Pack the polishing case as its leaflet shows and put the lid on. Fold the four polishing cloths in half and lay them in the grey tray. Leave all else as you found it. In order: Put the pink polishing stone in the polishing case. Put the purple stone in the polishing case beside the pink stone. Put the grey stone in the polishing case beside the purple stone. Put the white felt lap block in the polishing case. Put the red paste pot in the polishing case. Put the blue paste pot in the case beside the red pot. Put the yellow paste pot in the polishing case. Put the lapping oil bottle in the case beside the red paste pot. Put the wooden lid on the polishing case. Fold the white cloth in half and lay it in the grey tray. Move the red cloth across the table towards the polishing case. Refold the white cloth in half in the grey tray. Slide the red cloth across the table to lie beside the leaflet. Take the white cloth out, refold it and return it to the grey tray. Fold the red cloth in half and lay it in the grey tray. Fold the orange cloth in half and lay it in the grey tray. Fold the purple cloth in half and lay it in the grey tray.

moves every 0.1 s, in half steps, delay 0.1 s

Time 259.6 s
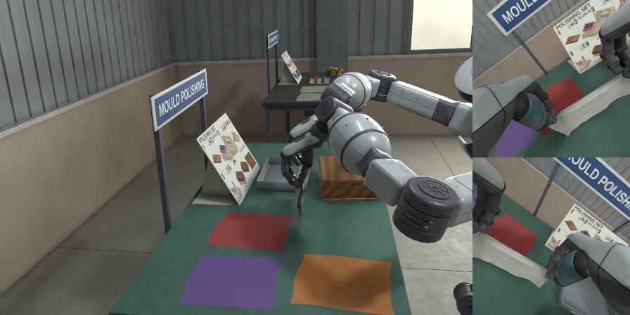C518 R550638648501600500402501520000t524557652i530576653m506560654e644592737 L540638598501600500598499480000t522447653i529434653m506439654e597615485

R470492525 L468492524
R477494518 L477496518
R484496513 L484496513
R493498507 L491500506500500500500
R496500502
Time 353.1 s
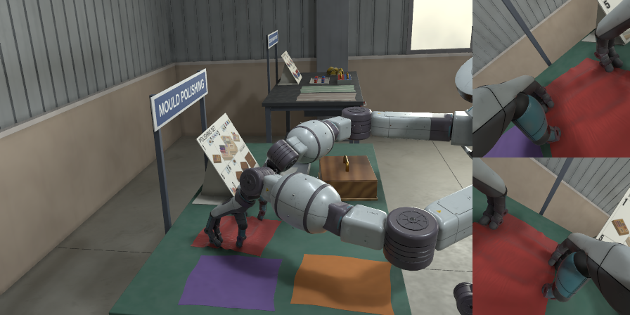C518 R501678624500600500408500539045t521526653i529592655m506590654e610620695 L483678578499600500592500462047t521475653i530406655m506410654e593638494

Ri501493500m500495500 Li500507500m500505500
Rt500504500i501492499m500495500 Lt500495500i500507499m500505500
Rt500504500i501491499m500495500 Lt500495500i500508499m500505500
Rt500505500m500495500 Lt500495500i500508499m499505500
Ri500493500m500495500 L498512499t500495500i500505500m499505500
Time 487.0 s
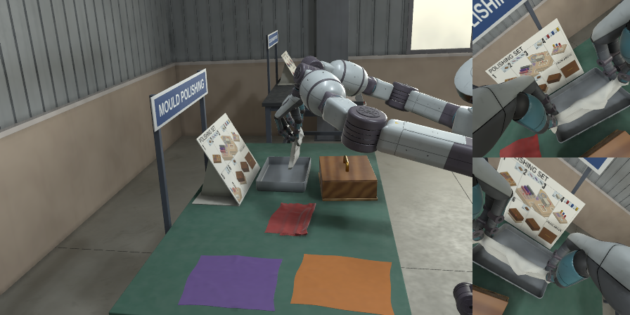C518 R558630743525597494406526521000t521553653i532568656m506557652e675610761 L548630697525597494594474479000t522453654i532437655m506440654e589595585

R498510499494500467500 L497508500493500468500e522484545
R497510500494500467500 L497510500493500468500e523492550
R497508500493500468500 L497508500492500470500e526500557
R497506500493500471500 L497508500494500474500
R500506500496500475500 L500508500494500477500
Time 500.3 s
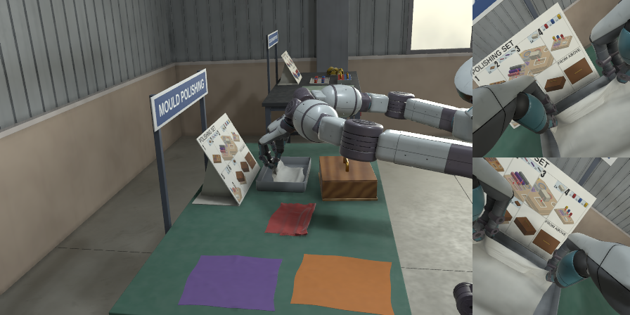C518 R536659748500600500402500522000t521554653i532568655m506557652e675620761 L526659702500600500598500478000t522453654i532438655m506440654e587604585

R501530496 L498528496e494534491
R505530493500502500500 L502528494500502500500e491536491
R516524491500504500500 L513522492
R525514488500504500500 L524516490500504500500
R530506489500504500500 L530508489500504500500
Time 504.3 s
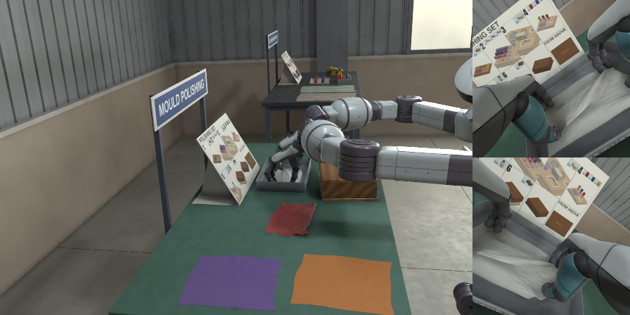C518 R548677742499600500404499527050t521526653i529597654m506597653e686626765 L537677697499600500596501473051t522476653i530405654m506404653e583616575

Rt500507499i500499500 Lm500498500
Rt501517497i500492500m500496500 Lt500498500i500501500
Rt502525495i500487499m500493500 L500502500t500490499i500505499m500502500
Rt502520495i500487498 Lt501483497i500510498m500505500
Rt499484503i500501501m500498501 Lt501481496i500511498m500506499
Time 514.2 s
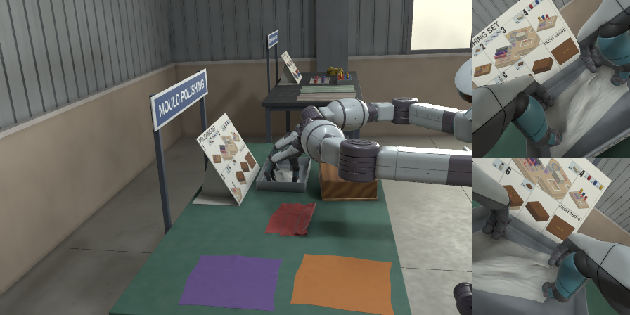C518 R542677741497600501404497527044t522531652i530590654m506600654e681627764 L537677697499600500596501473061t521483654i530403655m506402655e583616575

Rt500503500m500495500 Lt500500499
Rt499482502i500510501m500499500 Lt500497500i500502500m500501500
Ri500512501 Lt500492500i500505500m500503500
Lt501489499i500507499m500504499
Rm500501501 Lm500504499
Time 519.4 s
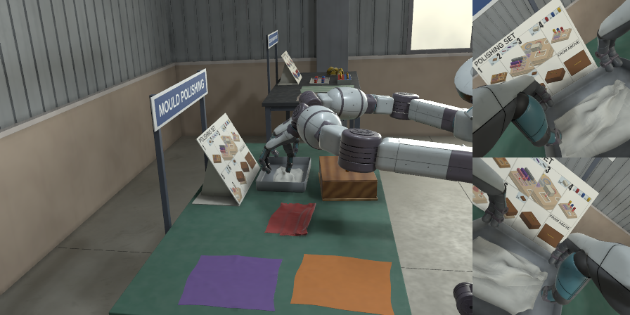C518 R543662746501600500402501522056t521520653i530597654m506596654e681621764 L532662696500600500598500478058t521481653i530403655m506403655e584609577

hold
R498504499t500501500i500499500m500499500
R498508496t500505500i500495500m500495500
R496512495t500508500i500492500m500492500
R495514494t500511500i500490500m500490500
R493518493500500503500t500510500i500489500m500489500
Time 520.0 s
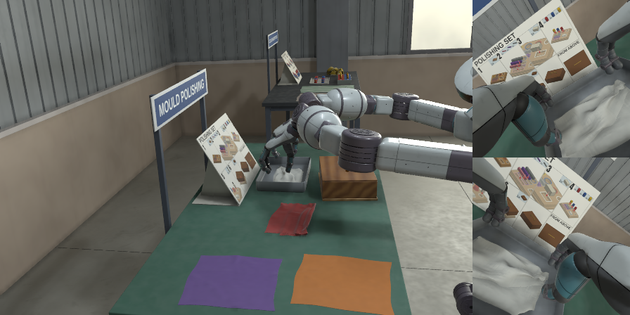C518 R542664745501600500402501522044t521526653i530590654m506590654e680622763 L532662696500600500598500478058t521481653i530403655m506403655e584609577

R492522490t500509500i500490500m500494500
R494524488t500502500i500496500m500496500
R492524490t500502500i500497500m500497500
R494524491t500502500m500497500
R495526494t500499500i500501500m500501500
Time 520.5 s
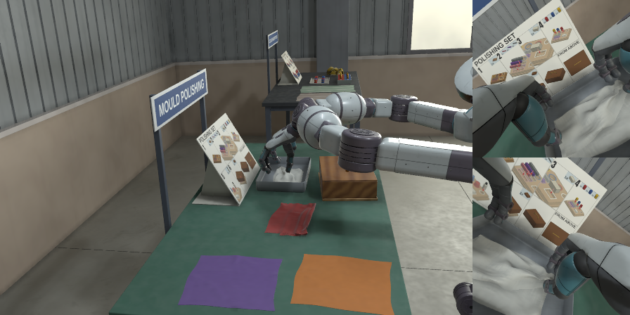C518 R541669743500600500402500522025t522535653i530580654m506580654e679624763 L532662696500600500598500478058t521481653i530403655m506403655e584609577

R496524495502500501500t500505499i500497499m500498499
R500520497t499500500i500499500m500499500
R501514498t500502500m500499500
R501510498t501509498i500495499m500497500
Rt502519495i500488497m500494498
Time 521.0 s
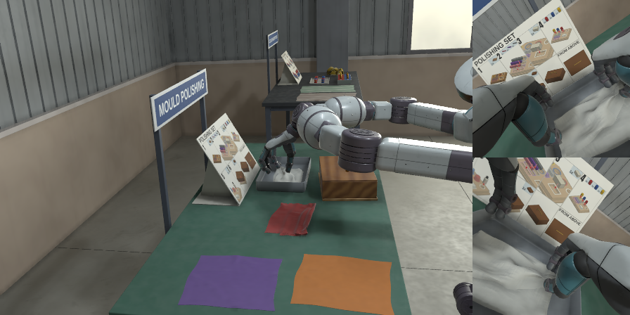C518 R540674742499600501402499522021t521537653i530578654m506579654e679626763 L532662696500600500598500478058t521481653i530403655m506403655e584609577

Rt500498500i500501500m500501500
Rt499491503i500506502m500503501
Rt499489503
hold
R500504500i500501500
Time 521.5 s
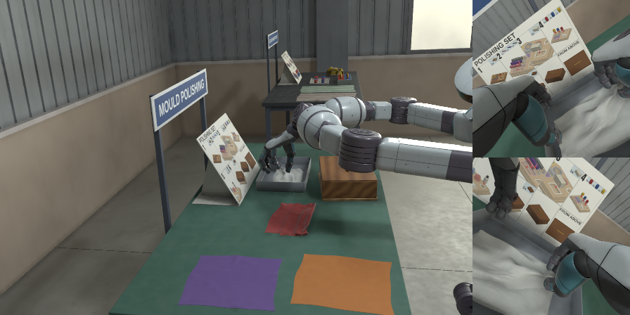C518 R540675742499600501402499522020t521538653i530578655m506579654e679626763 L532662696500600500598500478058t521481653i530403655m506403655e584609577

R500514500
R500518500
R500514500
R500508500
R500506500
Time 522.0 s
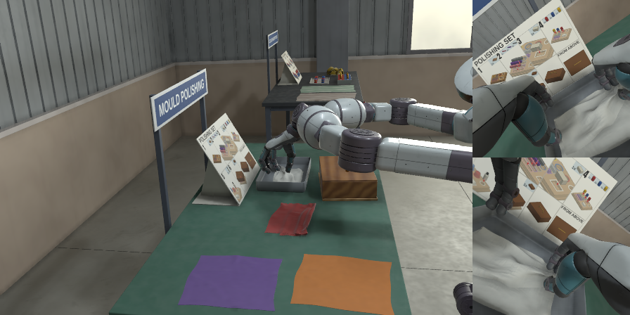C518 R540677742499600501402499522020t522538653i530579655m506579654e679627763 L532662696500600500598500478058t521481653i530403655m506403655e584609577

hold
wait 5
Rt500496501i500504500m500505501
R503504500500500500500t500491501i500509500m499510501
R506504499t500487500i500513500m499513501
R508506499t500487500i499511500m500512501
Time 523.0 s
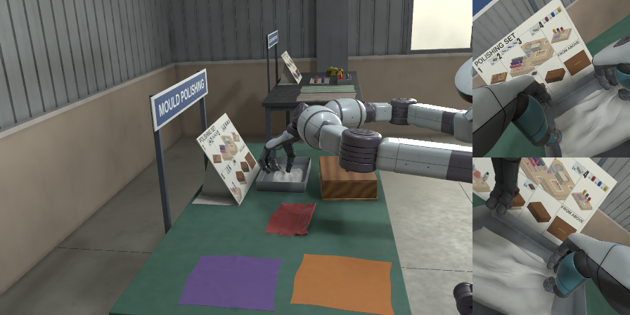C518 R540677742499600501403498522027t521535653i530582654m506582654e679627763 L532662696500600500598500478058t521481653i530403655m506403655e584609577

R508506499t500490499i499508499m500509500
R507504500i500504500
R506504502t500501500i500504500
R504504501t501513499i500494500m500497500
Rt502523497i500487499m501492499
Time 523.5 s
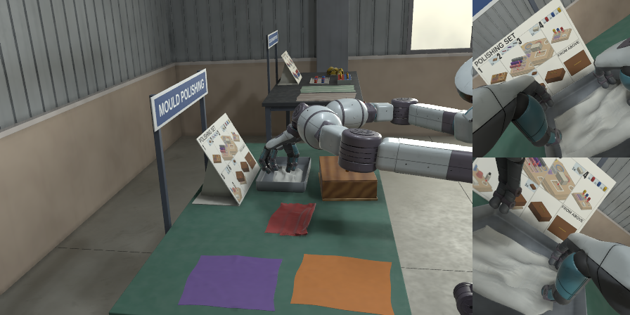C518 R542677741498600501402498522051t521523653i529594654m505593654e681627763 L532662696500600500598500478058t521481653i530403655m506403655e584609577

Rt502525494i500484497m501490498
Rt501517496i500489498m500493499
Rt500505499i500496499m500496500
Rt499495502i500502501
Rt499493503m500499501
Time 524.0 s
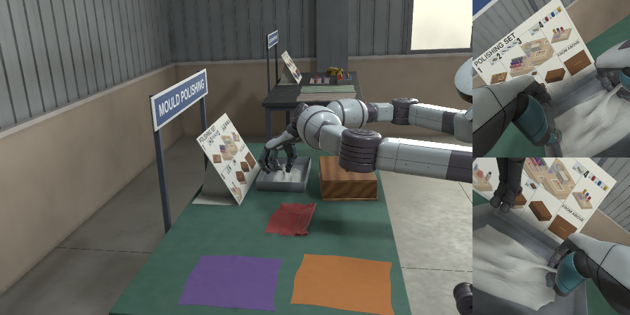C518 R542678741499600501402498522010t523550648i529578652m506583652e681627764 L532662696500600500598500478058t521481653i530403655m506403655e584609577

hold
Rt500499501i500500501m500499501
R500498500t500499501i500500501
R500490500t500497501i501501501m500500501
R502482501
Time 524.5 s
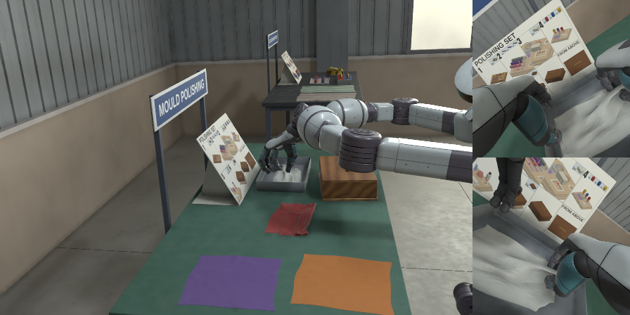C518 R542677741499600501402498522017t522543651i529580653m506581653e681627764 L532662696500600500598500478058t521481653i530403655m506403655e584609577

R502474501t500497501
R503472502t499493502i500501501
R506474502t499490501i500504500m500504500
R508478503t500489500i500507500m500507500
R504488501498500499500t500493500
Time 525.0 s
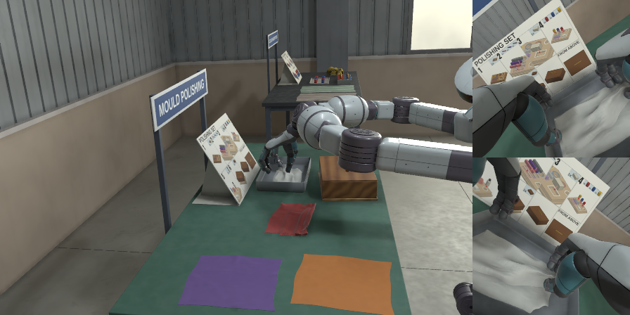C518 R543672741499600501402498522027t521535653i530583654m506582654e682626764 L532662696500600500598500478058t521481653i530403655m506403655e584609577

hold
L500500500
R500500500t500503500m500499500 Lt500497500i500501500m500502500
R503500500i500496500m500496500 L503502500t500494500i500505500m500506500
Rt500503500 L507502497t500491500i500508500m500509500
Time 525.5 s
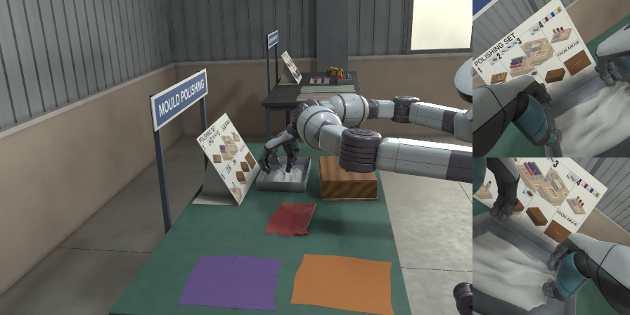C518 R544670742499600500402499522039t521529653i530589654m506588654e682626764 L532662696500600500598500478057t521481653i530403655m506403655e584609577

R507500497t501500500i499500500m500501500 L512506496t500489500i500510500m500510500
R510500497t500506499i500499500m500499500 L515506496500500503500t500489500i500511500m500510500
R512500496t500501500i500500501m500499500 L519510497t500489500i500511500m500511500
R514500498t500503500i500498500m500499500 L523510494t500490500i500511500m500511500
R515502496502500501500t500498500m500499500 L526512494499500502500t500490500i500511500m500506500
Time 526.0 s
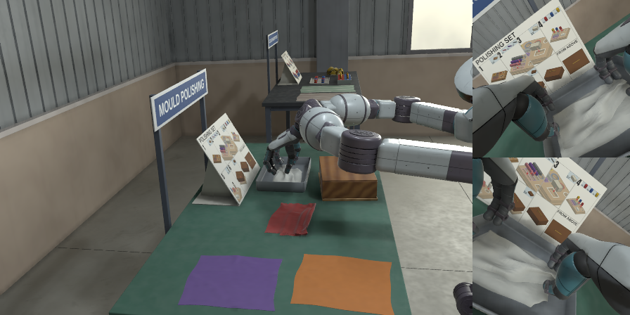C518 R545670741499600500403499522031t522534653i530586655m506585654e683626764 L535664695499600501598501478027t521465654i530418655m506418655e583609575

R515502496t500498500 L526512494500500503500t500496500i500506500m500506500
R515504496 L528514495m500502499
R515506496499500502500 L528514495t500495498i500504498m500504498e499496492
R513510495 L524518497499500502500t500499500i500502500m500502500e500498497
R512512496 L519520497t500497499i500502500m500501500
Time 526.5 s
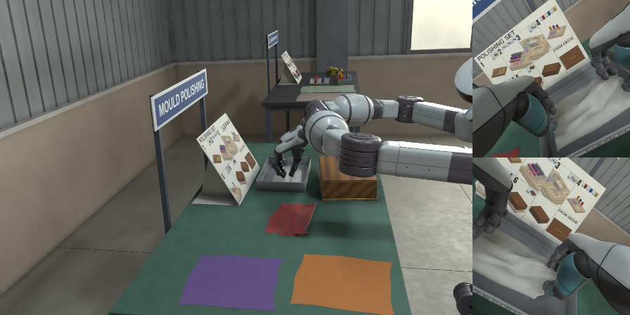C518 R549671740498600501403498522032t521532653i530584654m506584654e687626766 L541667694497600501598503478008t522457653i530428654m506428654e582610572

R511512495 L518526495t501491497i500505498m500502499
R508512496 L512524496500500500500t500500501i500499500m499500500
R505512496 L511522498t500503501m500500501
R504510498 L511518498m500499501
R504508498 L508514499
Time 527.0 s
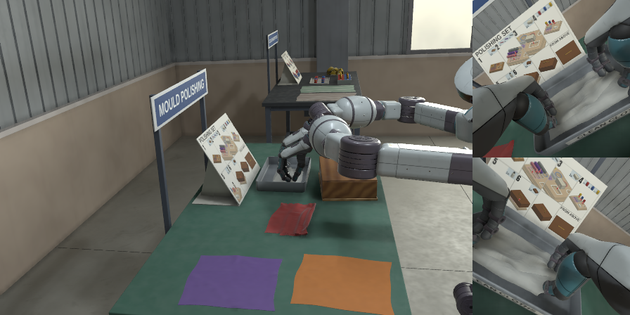C518 R551674739498600500403498522032t521532653i530584654m506584654e690627766 L545673693496600501597504478004t522454653i530430654m505429654e582613571

R503506500 L506510499
L504506501
hold
hold
hold
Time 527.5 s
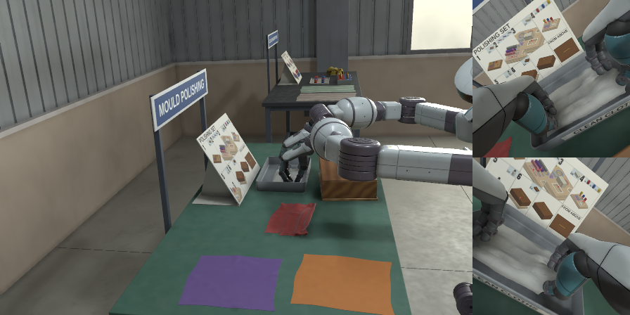C518 R552675739498600500403498522032t521532653i530584654m506584654e690627766 L547675693496600501598504478007t522456653i530429654m506429655e582614571

R501500498
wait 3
R500496500
R500492497501500498500
R499484494503500495500
R497482493505500493500
R497482493503500495500
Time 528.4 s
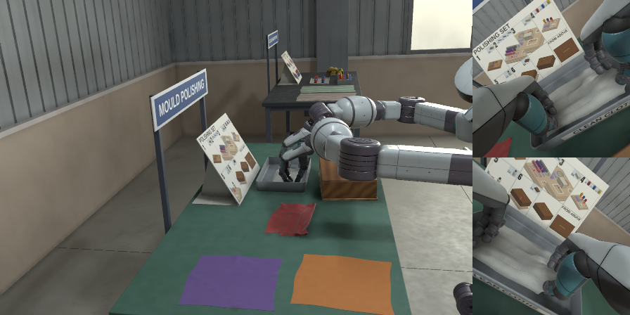C518 R552673738500600502402499522032t521532653i530584654m506584654e689627766 L547675693496600501598504478007t522456653i530429654m506429655e582614571

R498486496502500497500
hold
L500500500
hold
hold
Rt499496500i500510501m500508500
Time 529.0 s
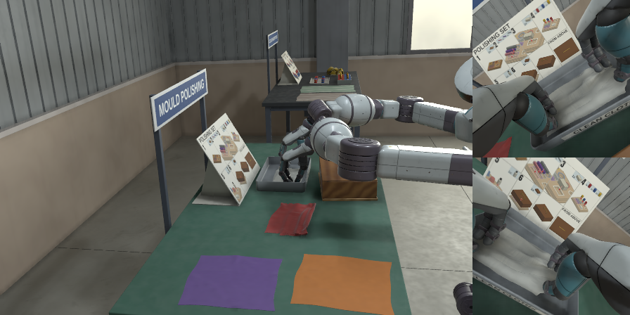C518 R552671737502600503402501522032t521532653i530584654m506584654e687626766 L547675693496600501598504478007t522456653i530429654m506429655e582614571

Ri499513501m500509501
Rt500497500i499513501m500510501
Ri500513500m500510501
Ri500511500m500509500
Ri500508500m500509500
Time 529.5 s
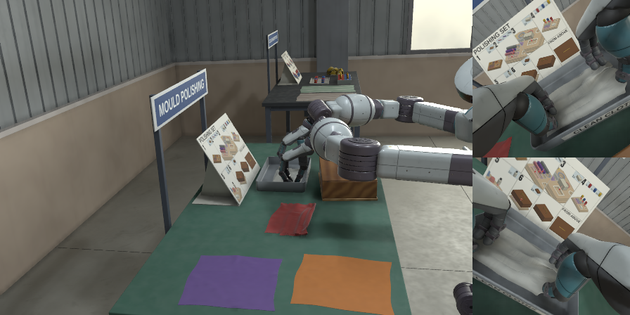C518 R552671737502600503402501522052t521528653i529602655m506598655e687626766 L547675693496600501598504478007t522456653i530429654m506429655e582614571

Ri500504500m500509499
Ri500503500m500509499
Ri500503500m500507499
hold
Ri500502500m500501500
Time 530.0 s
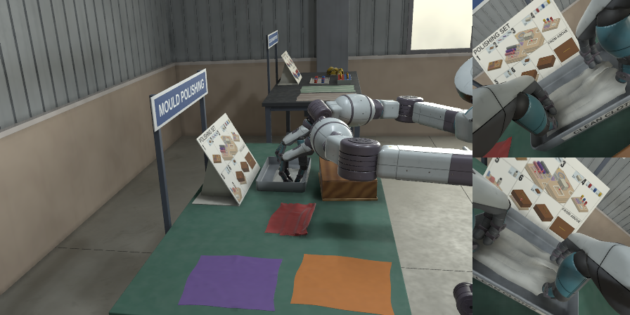C518 R552671737502600503402501522062t521528653i529610656m506611654e687626766 L547675693496600501598504478007t522456653i530429654m506429655e582614571

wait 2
Ri500501500m500490500
hold
Rm500491500
Ri500501500m500491500
Rm500491500
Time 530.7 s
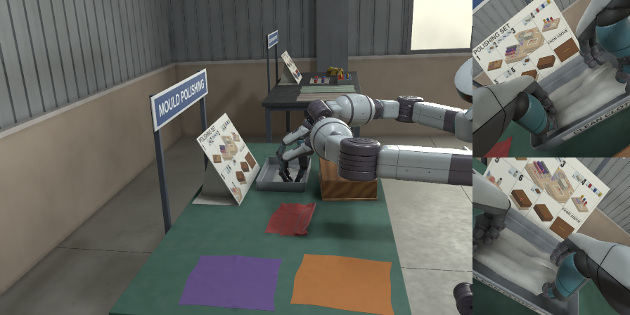C518 R552671737502600503402501522059t521528653i529612656m506602654e687626766 L547675693496600501598504478007t522456653i530429654m506429655e582614571

hold
Ri500501500
hold
hold
Ri501506499
hold
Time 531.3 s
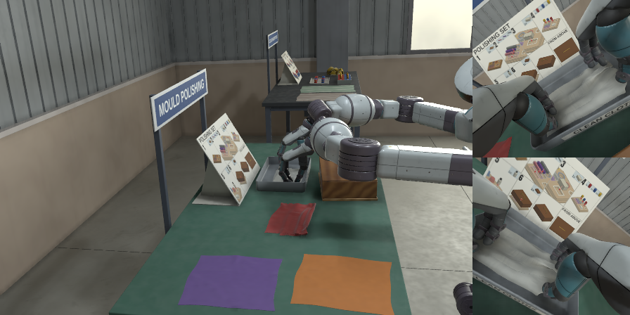C518 R552671737502600503402501522055t521528653i529613656m506593654e687626766 L547675693496600501598504478007t522456653i530429654m506429655e582614571

Ri500504500
Ri500502500
Ri500502500
Ri500503500
hold
Ri500503499
Ri500504499
hold
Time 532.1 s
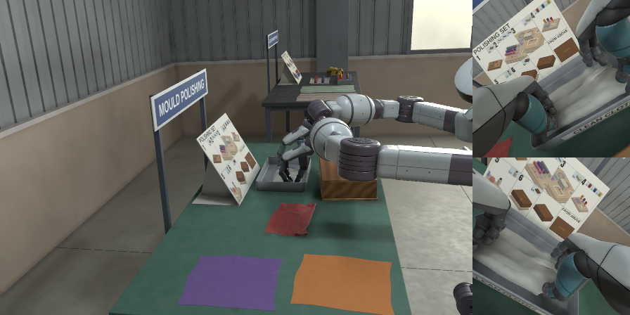C518 R552671737502600503402501522059t521528653i530623655m506593654e687626766 L547675693496600501598504478007t522456653i530429654m506429655e582614571

Ri500501500
Ri500501500
hold
R500502500i500502500
R500508500i500502499
R500514500i500504499
R500520500i500505498
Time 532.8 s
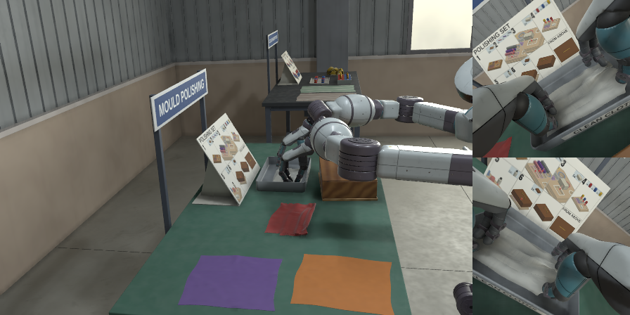C518 R552672737502600503402501522062t521528653i530628654m506593654e687626766 L547675693496600501598504478007t522456653i530429654m506429655e582614571

R499520502i500502499
R499518502i500501499e500498500
R500512500
hold
hold
